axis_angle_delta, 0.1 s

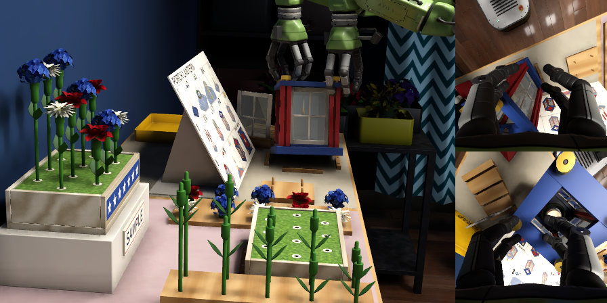R 621 -70 213, -5 -5 -100, -74 67 0, 38, tips 19 -27 147, 18 27 147, -18 28 146, -18 -26 147. L 488 89 213, -6 2 -100, 41 91 0, 38, tips 18 27 147, 18 -27 147, -18 -49 149, -18 27 147. Base. Camera 619 1903 537, 8 -96 -26, -100 -9 3

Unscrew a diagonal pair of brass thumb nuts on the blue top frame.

right position: 0.1 -0.1 0.0; rotation: -0.27 0.16 -0.95 0.1; gripper: 3.8; thumb: 0.0 0.0 0.0; index: 0.0 0.0 -0.1; middle: 0.0 -0.2 0.0; ring: 0.0 0.0 0.0
left position: 0.1 -0.2 0.0; rotation: 0.92 -0.26 0.29 0.4; gripper: 3.8; thumb: 0.0 0.0 0.0; index: 0.0 0.0 0.0; middle: 0.0 1.1 0.0; ring: 0.0 0.0 -0.1
base: 0.0 0.0 0.0
